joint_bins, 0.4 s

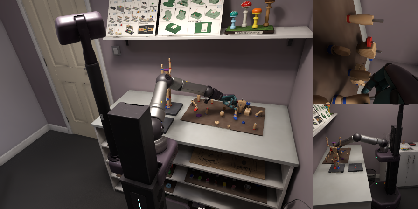R joints -10 73 -51 68 -23 25 27, 656 -350 72, -33 -73 -60, 91 -42 1, 3, tips 5 35 122, 16 60 125, 6 45 63, -10 43 56, -22 42 51. Torso joints 644. Base. Camera -644 -399 859, 77 39 -50, 39 -91 -10

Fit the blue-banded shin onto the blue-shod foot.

128 128 128 128 128 128 128 0 128 128 128 128 128 128 128 128 128 128 128 128 128 128 128 128 128 128 128
